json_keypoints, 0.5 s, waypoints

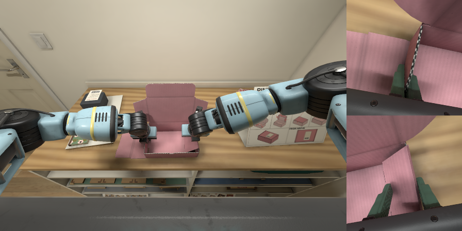R 473 -91 63, 44 0 -90, 2 -100 1, 46. L 478 132 17, 32 0 -95, 0 -100 0, 3. Base. Head 0 46. Camera 112 0 569, 70 0 -72, 0 -100 0
{"right": {"points": [419.9, -91.0, 170.7, 472.3, -58.4, 62.7, 473.8, -124.0, 63.6]}, "left": {"points": [439.6, 132.6, 131.0, 478.0, 120.9, 17.4, 478.1, 143.6, 17.3]}, "base": [0.0, 0.0, 0.000], "head": [0.001, 0.801]}

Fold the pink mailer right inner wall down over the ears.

{"right": {"points": [421.9, -91.9, 162.7, 473.4, -60.4, 54.1, 474.8, -125.5, 55.3]}, "left": {"points": [430.3, 131.7, 131.4, 473.0, 112.2, 19.1, 472.3, 153.9, 19.3]}}
